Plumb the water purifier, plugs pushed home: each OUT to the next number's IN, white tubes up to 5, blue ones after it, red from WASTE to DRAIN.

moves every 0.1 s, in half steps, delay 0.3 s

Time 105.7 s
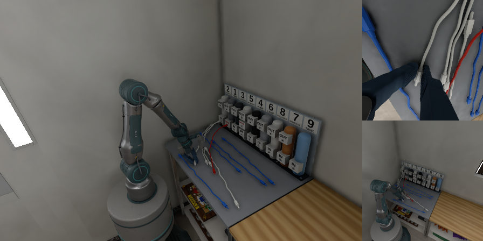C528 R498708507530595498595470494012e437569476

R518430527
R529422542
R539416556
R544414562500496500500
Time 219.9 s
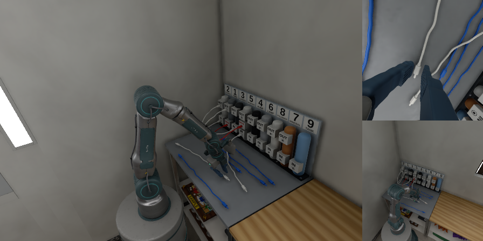C528 R536701470525596515582470549022e460569441

R498508499
hold
hold
R498502499500500500495
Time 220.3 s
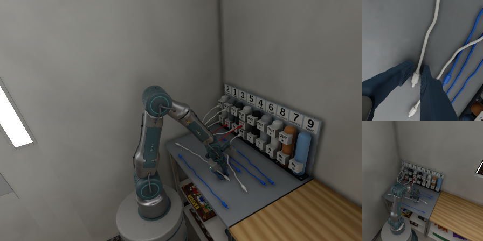C528 R537707471526595514583470546021e466571443

hold
hold
hold
R497500501
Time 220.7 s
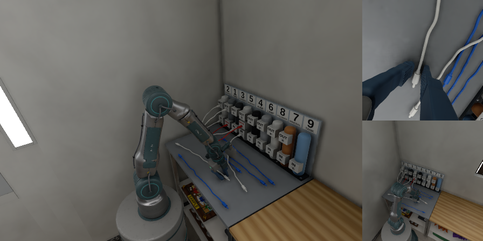C528 R537708471526595514583470546016e467571444

R499502502
R499504502500500500494
hold
R499504502500500500494
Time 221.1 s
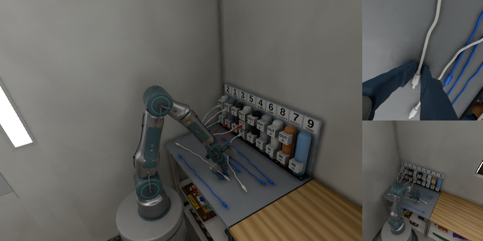C528 R537708471526595514583470546016e467571444

hold
hold
hold
hold
hold
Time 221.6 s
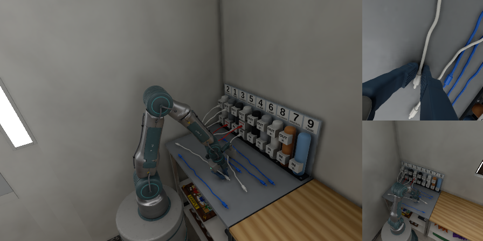C528 R537708471526595515583470546012e467571444

R499498502
R499488502
R502468505501496498500
R504450509501488498500
R514440524501474498500
R526436542500460496500
R533434557501448496500
